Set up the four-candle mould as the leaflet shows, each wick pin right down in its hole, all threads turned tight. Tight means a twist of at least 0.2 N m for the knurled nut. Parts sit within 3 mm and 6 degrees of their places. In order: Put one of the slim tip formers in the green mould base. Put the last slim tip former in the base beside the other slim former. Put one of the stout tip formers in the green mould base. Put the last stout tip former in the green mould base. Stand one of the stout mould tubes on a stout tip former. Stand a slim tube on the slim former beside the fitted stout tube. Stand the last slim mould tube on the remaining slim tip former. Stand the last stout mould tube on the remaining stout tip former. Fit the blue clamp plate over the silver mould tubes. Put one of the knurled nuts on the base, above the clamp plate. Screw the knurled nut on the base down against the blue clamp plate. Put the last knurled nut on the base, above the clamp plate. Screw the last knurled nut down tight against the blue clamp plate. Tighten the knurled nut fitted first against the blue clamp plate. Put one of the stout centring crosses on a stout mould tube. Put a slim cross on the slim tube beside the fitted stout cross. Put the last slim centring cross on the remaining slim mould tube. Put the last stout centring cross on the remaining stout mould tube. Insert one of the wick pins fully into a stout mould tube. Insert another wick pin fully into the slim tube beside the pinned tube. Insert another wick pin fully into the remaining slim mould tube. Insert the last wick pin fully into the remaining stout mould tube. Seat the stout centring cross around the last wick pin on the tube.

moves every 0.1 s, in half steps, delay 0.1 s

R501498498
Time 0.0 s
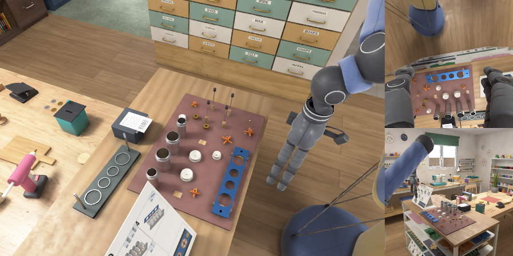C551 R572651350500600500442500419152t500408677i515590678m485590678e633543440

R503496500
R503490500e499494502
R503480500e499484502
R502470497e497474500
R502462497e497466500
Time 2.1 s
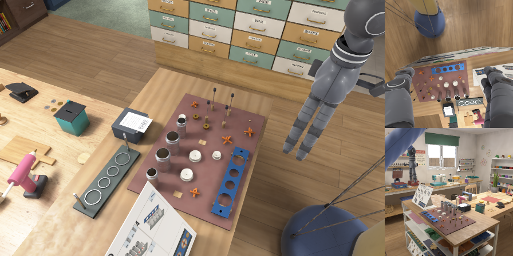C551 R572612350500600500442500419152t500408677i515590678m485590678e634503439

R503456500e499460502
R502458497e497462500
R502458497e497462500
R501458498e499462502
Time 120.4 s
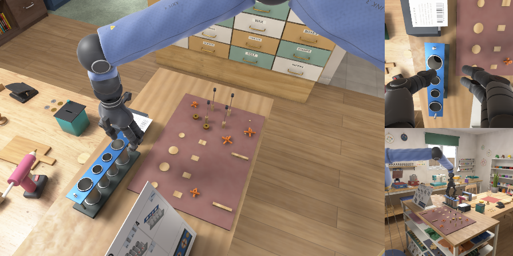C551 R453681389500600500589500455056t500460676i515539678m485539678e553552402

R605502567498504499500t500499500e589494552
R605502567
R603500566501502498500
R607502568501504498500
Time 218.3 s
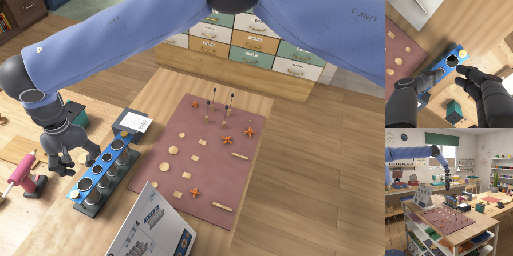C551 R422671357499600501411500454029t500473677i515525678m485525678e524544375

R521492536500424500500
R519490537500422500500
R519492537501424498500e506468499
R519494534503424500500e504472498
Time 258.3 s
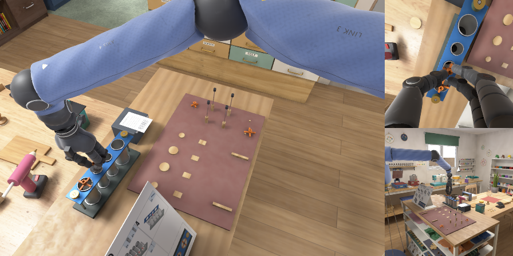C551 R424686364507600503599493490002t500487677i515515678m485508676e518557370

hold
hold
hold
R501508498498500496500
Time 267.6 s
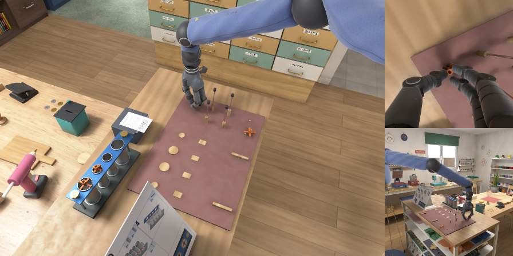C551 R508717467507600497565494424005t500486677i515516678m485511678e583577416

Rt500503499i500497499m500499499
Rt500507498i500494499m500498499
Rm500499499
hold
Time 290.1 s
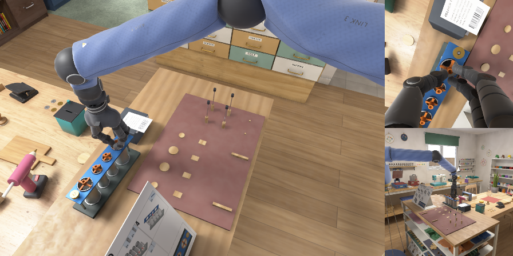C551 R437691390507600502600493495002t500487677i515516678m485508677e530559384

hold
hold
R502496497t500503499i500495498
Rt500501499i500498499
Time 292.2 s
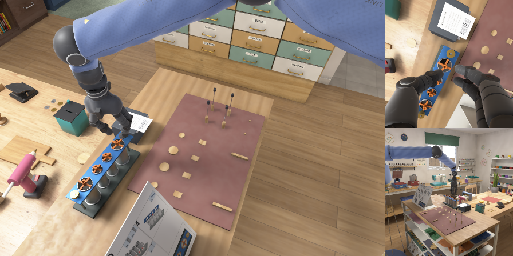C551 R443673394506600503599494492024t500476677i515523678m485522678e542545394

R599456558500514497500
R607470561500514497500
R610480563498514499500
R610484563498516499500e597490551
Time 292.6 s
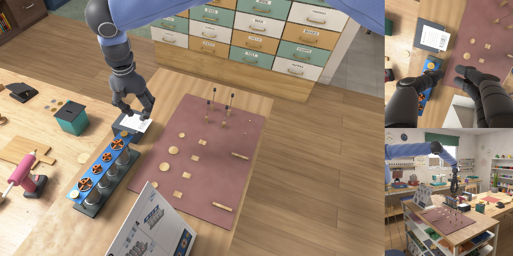C551 R464665407507600502598494483024t500476677i515523678m485522678e563539408

R612486564498516499500e596490545
R609484562500516497500
R609486562501516498500
R610488563501516498500
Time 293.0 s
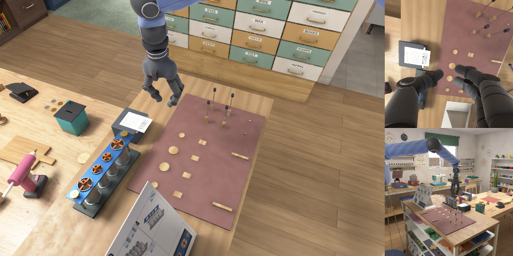C551 R487662421507600501595494471024t500476677i515523678m485522678e586537417

R610488563498514499500
R607494561498514499500e590500520
R599506558501512498500
R577522543501510498500
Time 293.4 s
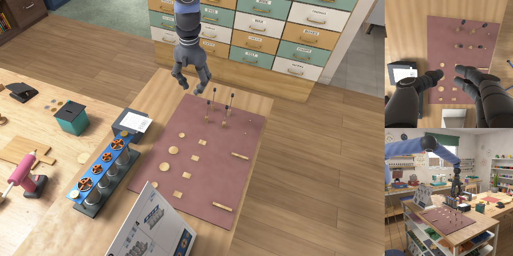C551 R510662435507600500592494461024t500476677i515523678m485522678e607536422

R559538532501508498500
R534554518
R515560506
R506548499
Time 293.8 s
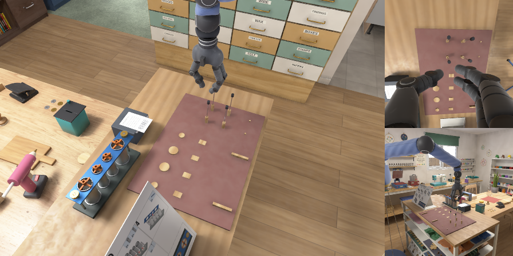C551 R521673442508600500590493457024t500476677i515523678m485522678e612543424

R504532498
R501512496
R501504496
hold
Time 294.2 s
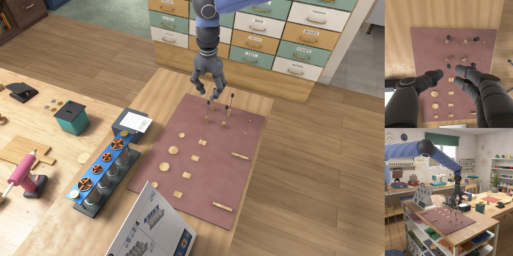C551 R522678442508600500590493457024t500476677i515523678m485522678e612545424

hold
hold
hold
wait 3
R500512493e490508500
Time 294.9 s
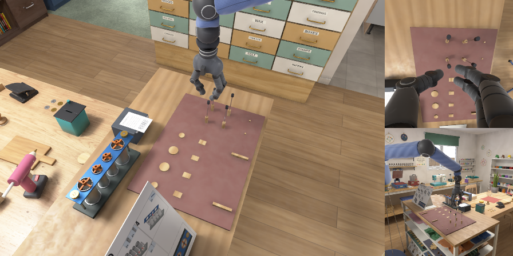C551 R521678442508600500590493457024t500476677i515523678m485522678e612545424

R502530491e490518500
R503542492500502500500e489528502
R502544494e490532500
R500532497e490522500
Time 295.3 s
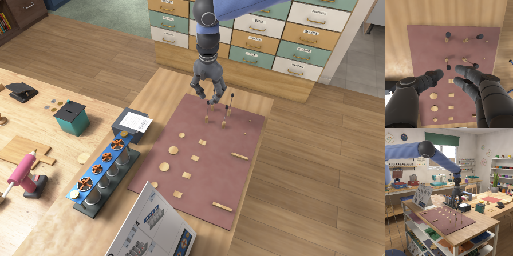C551 R522685441508600500590493456024t500476677i515523678m485522678e610549424

R501524496
hold
R501502496
hold
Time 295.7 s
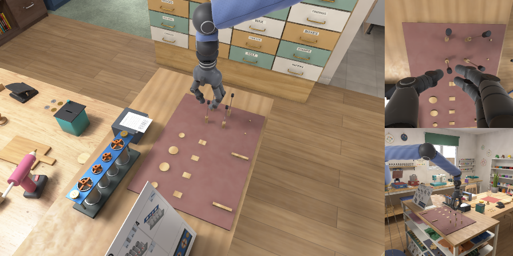C551 R522690441508600500590493456024t500476677i515523678m485522678e609551424

hold
R500500497t500505500i500495500m500496500
Rt500506500i500494500m500495500
Rt500506500i500494500m500495500
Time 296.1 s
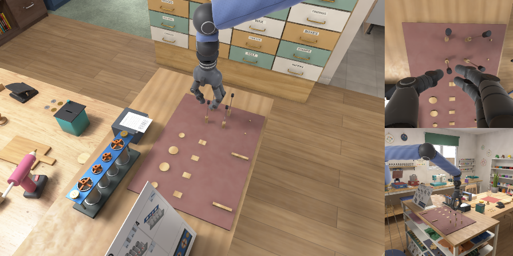C551 R522690441508600500590493456019t500479677i515520679m485521678e609551424

Rt500506500i500494500m500495500
Rt500506500i500494500m500495500
Rt500506500i500494500m500495500
Rt500501500i500499500m500495500
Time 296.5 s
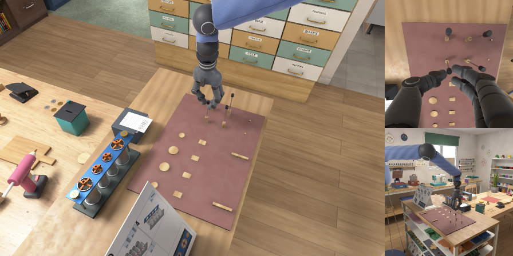C551 R522690441508600500590493456006t500486677i515514679m485514678e609551424

Ri500499499m500495500
Rm500495500
Rt500504498i500496498m500499499
Rt500507497i500494498m500499498
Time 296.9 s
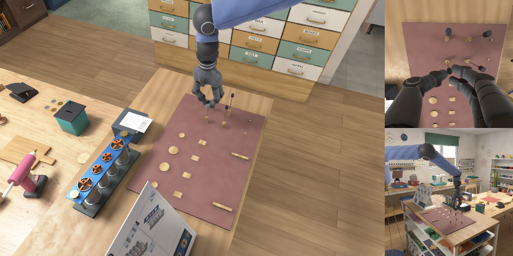C551 R522690441508600500590493456003t500486677i515514679m485509678e609551424

Rt500508497i500493498m500498498
hold
Ri500492498
Rt500505498
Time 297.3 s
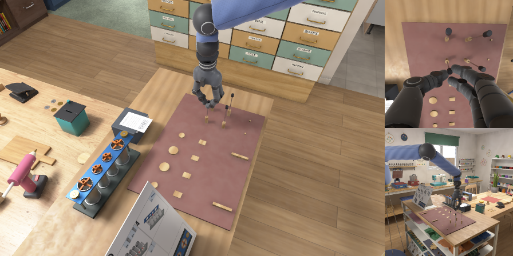C551 R522690441508600500590493456000t500488676i515514679m485507676e609551424

Ri500492497
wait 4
R501492496
hold
hold
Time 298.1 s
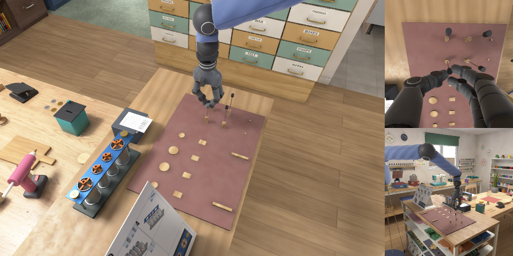C551 R522690441508600500590493456000t500488676i515514679m485507676e609551424

hold
R501476498
R501456498
R500440497
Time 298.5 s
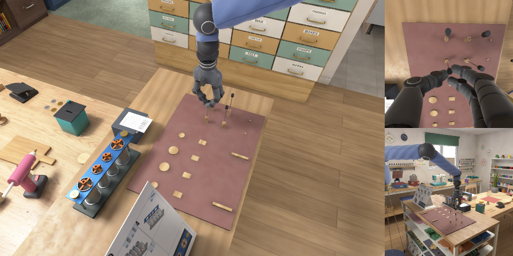C551 R522687441508600500590493456000t500488676i515514679m485507676e611549424

R501436496
R499426494
R494418491e502462497
R480412480500496500500e490456493
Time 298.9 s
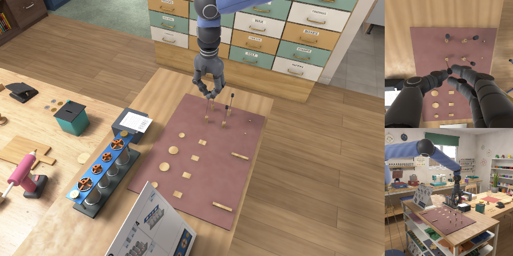C551 R522673441507600500590494456000t500488676i515514679m485507676e614541424

R464412465498492499500e474458491
R443422447498490499500e453466489
R423428432498488499500e427450480
R413450422500486497500e408446473
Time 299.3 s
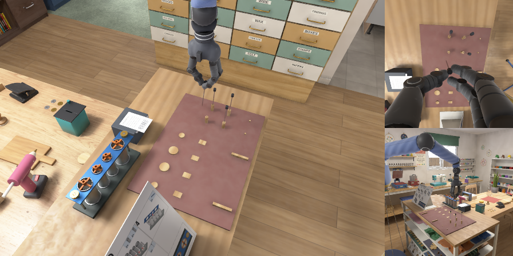C551 R512656433507600500592494462000t500488676i515514679m485507676e606531421

R409460418501484498500e405462470
R407468414500484500500e409480471
R406474412498484499500e406490469
R408476416498484499500e405492466
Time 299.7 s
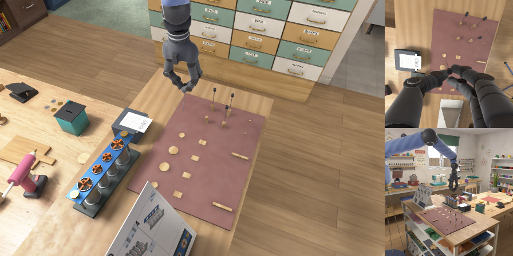C551 R493648416508600501596493472000t500488676i515514679m485507676e586524414

R406476416500484500500e406494462
R404478412499482502500e404492455
R404476412499482502500e399468441
R405474413500482500500e399466434
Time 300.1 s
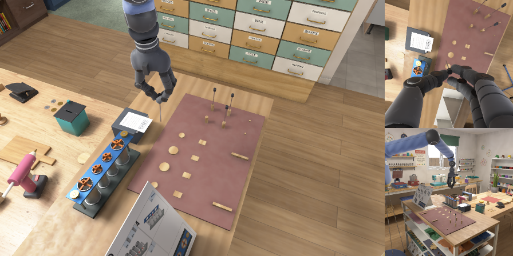C551 R473644398508600501599492485000t500488676i515514679m485507676e565519404

R407474414502482501500e404482435
R407478414500484500500e408496436
R407476414500484500500
R407478414500484500500
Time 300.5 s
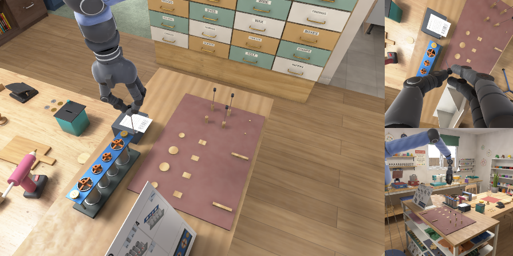C551 R453639380508600502600492497000t500488676i515514679m485507676e545515389

R407478414500484503500
R405478413500484503500
R407482414500486500500
R418498423500488500500
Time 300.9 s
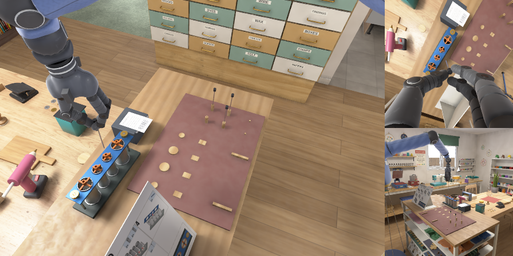C551 R433635363508600503599492509000t500488676i515514679m485507676e528516372

R428514433502490501500
R449532454502492501500
R470542470
R486540485
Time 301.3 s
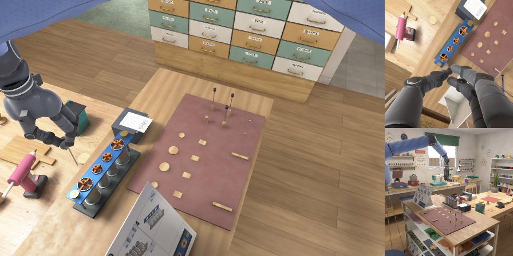C551 R419640351508600504598491515000t500488676i515514679m485507676e516522360

R499528494500500503500
R503514500
hold
R501498496
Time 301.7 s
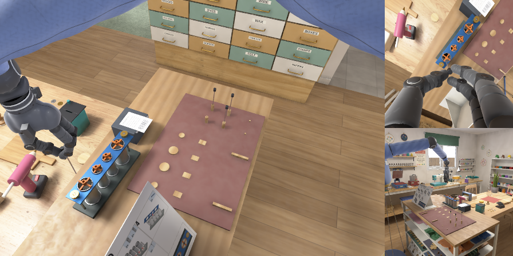C551 R418646350507600504598492516000t500488676i515514679m485507676e516525360

hold
hold
hold
hold
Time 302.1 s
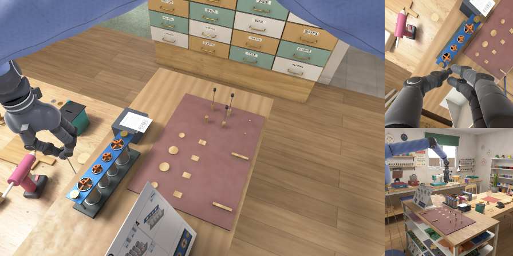C551 R418646350507600504598492516000t500488676i515514679m485507676e516525360

hold
R502498497
hold
R502498497
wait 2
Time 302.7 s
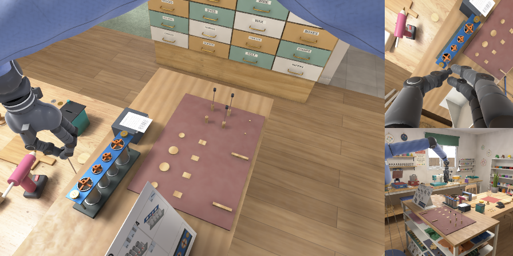C551 R418646350507600504598492516000t500488676i515514679m485507676e516525360

hold
R501514496501500498500
R501530496504500495500e478524473
R501542496502500494500
R499540494502500494500
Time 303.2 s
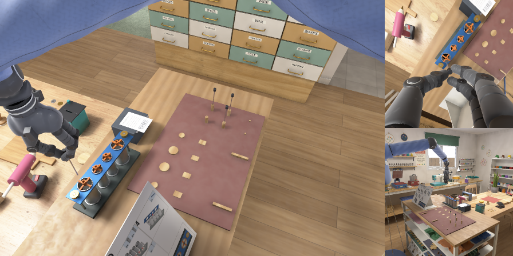C551 R418650350509599505598490516000t500488676i515514679m485507676e513528357

R502532497502500497500
R502518497
R502508497
R502502497
